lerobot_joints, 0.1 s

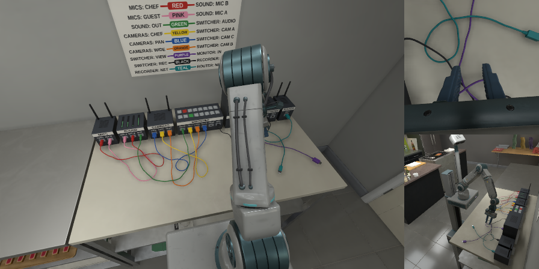R joints 2 40 -27 103 -15 37 92, 516 -281 114, -10 -42 -90, -98 21 1, 30. Torso joints 588. Base. Camera 1 135 738, 66 -13 -74, -20 -98 0
{"j1.pos": 1.6, "j2.pos": 39.9, "j3.pos": -26.6, "j4.pos": 102.9, "j5.pos": -14.7, "j6.pos": 37.0, "j7.pos": 91.5, "grip.pos": 27, "t1.pos": 587.5, "forward.pos": 0.0, "left.pos": 0.0, "turn_left.pos": 0.0}

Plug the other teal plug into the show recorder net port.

{"j1.pos": 1.5, "j2.pos": 41.7, "j3.pos": -29.3, "j4.pos": 100.9, "j5.pos": -9.9, "j6.pos": 43.1, "j7.pos": 99.4, "grip.pos": 27, "t1.pos": 587.5, "forward.pos": 0.0, "left.pos": 0.0, "turn_left.pos": 0.0}
